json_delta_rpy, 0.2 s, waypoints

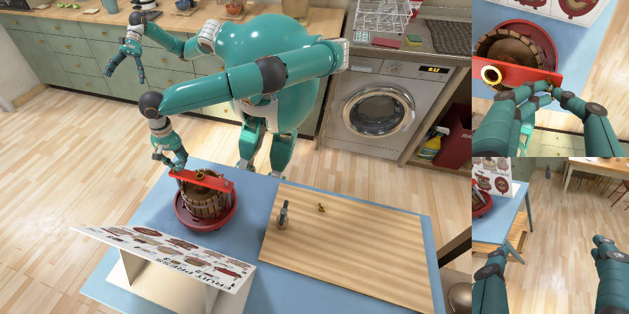R 286 -516 1064, 75 11 -65, 27 -95 16, 126, tips 0 -75 146, 12 74 147, -12 74 147. L 530 -95 974, -1 0 -100, 30 -96 -1, 2, tips 0 11 143, 12 -12 145, -12 -4 142. Base. Camera 893 356 1581, -58 -35 -73, -47 88 -5

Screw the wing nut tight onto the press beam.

{"right": {"position": {"x": 0.2, "y": 0.2, "z": 0.0}}, "left": {"position": {"x": 0.8, "y": 2.7, "z": -2.0}, "rotation": {"roll": 0.1, "pitch": 0.0, "yaw": -18.4}, "grip": 0.00, "thumb": {"thumb_x": 0.0, "thumb_y": -4.0, "thumb_z": -1.0}, "index": {"index_x": 0.0, "index_y": 3.5, "index_z": -0.5}, "middle": {"middle_x": 0.0, "middle_y": -4.0, "middle_z": 2.0}}, "base": {"forward": 0.1, "left": -0.4, "turn_left": 0.0}}
